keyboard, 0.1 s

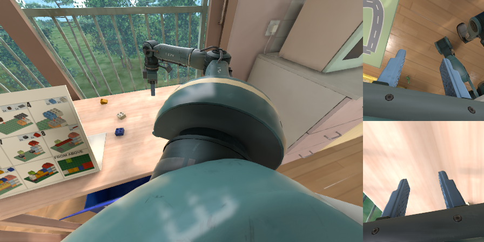R -161 358 597, -13 99 -2, 19 0 -98, 46. L -404 218 -140, -1 100 0, 87 1 50, 54. Base. Head -71 45. Camera 440, 0 71 71, 100 0 0

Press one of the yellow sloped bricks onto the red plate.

B 22 10 1.5
